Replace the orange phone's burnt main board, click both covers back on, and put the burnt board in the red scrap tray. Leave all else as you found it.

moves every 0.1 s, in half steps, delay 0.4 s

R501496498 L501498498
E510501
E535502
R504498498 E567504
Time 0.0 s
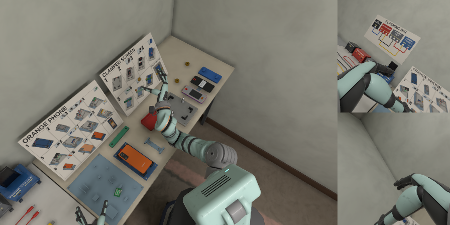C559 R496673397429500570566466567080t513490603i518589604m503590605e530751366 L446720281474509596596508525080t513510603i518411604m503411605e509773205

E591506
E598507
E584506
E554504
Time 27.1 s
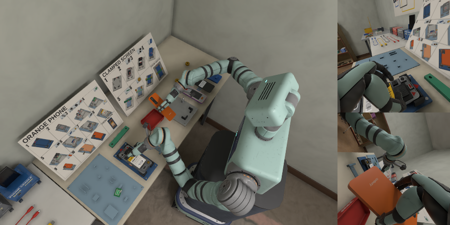C559 R512737405448584487454459421069t513499604i517581605m503581605e609715463 L472759352455583532557500582017t514481590i514440592m505463563e546757305

L501508497
L501502497
hold
L502498499
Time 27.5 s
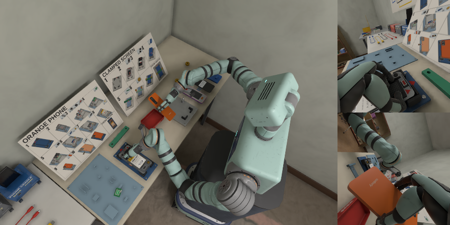C559 R512737405448584487454459421069t512499604i517580605m503581605e609715463 L469766353457585531557500582017t514481590i514440592m505463563e543756303

Rt502522500
hold
Li499500500
Lt500495500i500505500
hold
Li501505500
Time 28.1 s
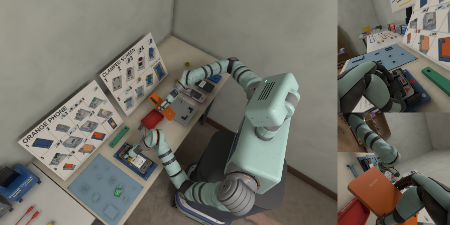C559 R512737405448584487454459421069t512499604i517580605m503581605e609715463 L469767353457585531557500582017t514481590i514440592m505463563e543756303

Lt500501500i500501499
Lt500498499i500504498m500500498
L501498497t501495498i501506497m500500497
Lt500497499i500504499
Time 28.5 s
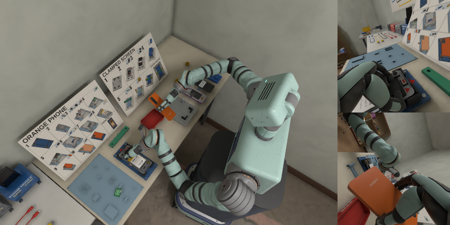C559 R512737405448584487454459421069t513499604i517580605m503581605e609715463 L469767353457585531558500582013t514479591i514443592m505463563e543756303

L501494497t501495499i501505499m500500497
Li501505498m500500497
L502494499t500497499i501504499
Lm500500497
L501494497
L501494497
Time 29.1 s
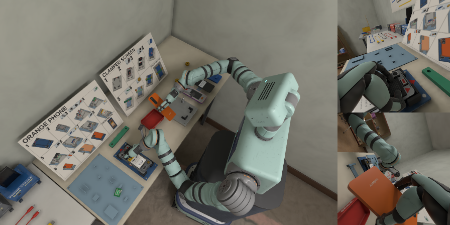C559 R512737405448584487454459421069t513499604i517580605m503581605e609715463 L469766353457585531558500582013t514479591i514443592m505463558e543756303

hold
L502494499
hold
hold
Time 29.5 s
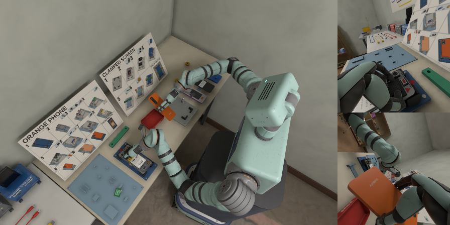C559 R512737405448584487454459421069t513499604i517580605m503581605e609715463 L469766353457585531558500582013t514479591i515443592m505463556e543756303

hold
L501498497
L501500497
L501502497
hold
L501500497
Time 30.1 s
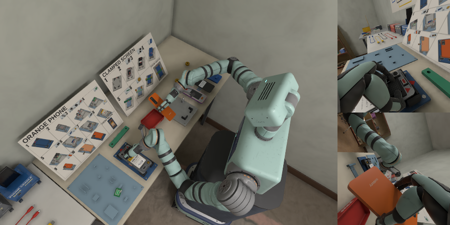C559 R512737405448584487454459421069t513499604i517580605m503581605e609715463 L469766353457585531557500582013t514479591i515443592m505463556e543756303

L501502497
L501506497
L501510497
L501514497t500496498
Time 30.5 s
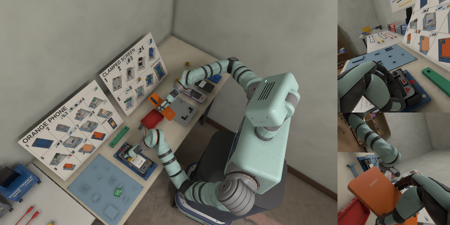C559 R512737405448584487454459421069t513499604i517580605m503581605e609715463 L468766353457585531557500582013t514479591i515443592m505463556e543756303

L502516499i500505498m500499499
L501518497t499495499m500499498
L501518497t499495499i500507498
L501518497t499494499
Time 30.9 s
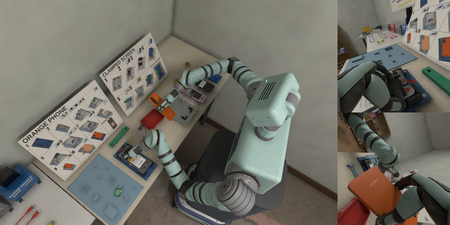C559 R513737405448584487454459421069t513499604i517580605m503581605e609715463 L469767353456584531558500582013t515479590i515443591m505463556e543756302

Rt502521500 Li500508498m500500499
L501508497
L501498497
L501494497
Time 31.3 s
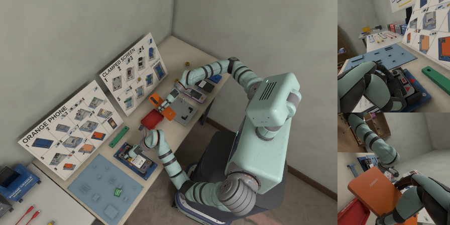C559 R513737405448584487454459421069t513499604i517580605m503581605e608715463 L469767353456584531558500582014t516479590i515442590m505462554e543756302

L501492497
hold
Lt500495498i501506498
Lt500497499i500504499
